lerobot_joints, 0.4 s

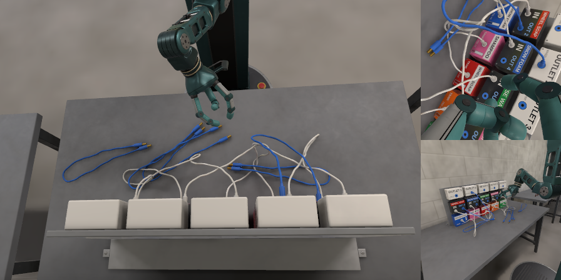R joints 22 -7 125 24 -112 -33, 429 14 1011, 73 46 -51, 57 2 82, 35, tips 0 29 106, 21 12 152, -20 12 152. Torso joints 805. Base. Camera 769 67 1799, -33 -10 -94, 1 99 -11
{"j1.pos": 22.1, "j2.pos": -7.4, "j3.pos": 125.1, "j4.pos": 24.5, "j5.pos": -112.4, "j6.pos": -32.7, "grip.pos": 23, "thumb_x.pos": 0.0, "thumb_y.pos": 29.4, "thumb_z.pos": 105.9, "index_x.pos": 20.7, "index_y.pos": 12.0, "index_z.pos": 152.1, "middle_x.pos": -20.3, "middle_y.pos": 11.7, "middle_z.pos": 152.4, "t1.pos": 805.4, "forward.pos": 0.0, "left.pos": 0.0, "turn_left.pos": 0.0}

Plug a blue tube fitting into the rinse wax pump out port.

{"j1.pos": 20.6, "j2.pos": -8.2, "j3.pos": 116.8, "j4.pos": 0.1, "j5.pos": -108.5, "j6.pos": -63.8, "grip.pos": 24, "thumb_x.pos": 0.0, "thumb_y.pos": 29.3, "thumb_z.pos": 106.0, "index_x.pos": 20.3, "index_y.pos": 12.5, "index_z.pos": 152.1, "middle_x.pos": -20.8, "middle_y.pos": 11.5, "middle_z.pos": 152.5, "t1.pos": 805.4, "forward.pos": -0.2, "left.pos": 0.0, "turn_left.pos": 0.0}
